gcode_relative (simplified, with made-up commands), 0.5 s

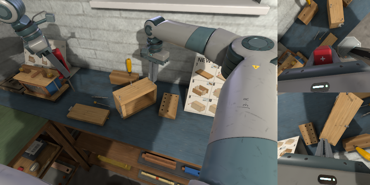R 687 -53 175, 0 0 -100, 39 92 0, 6. L 499 297 295, 18 -16 -97, -64 -77 1, 42. Base. Camera 131 -166 636, 67 24 -70, 30 -95 -4

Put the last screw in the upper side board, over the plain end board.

T1 G91 G1 X-0.4 Y-0.9 Z-7.8 A0.0 B0.0 C0.0 S0.2
T2 G91 G1 X0.0 Y0.0 Z0.0 A0.0 B0.0 C0.0 S32.7
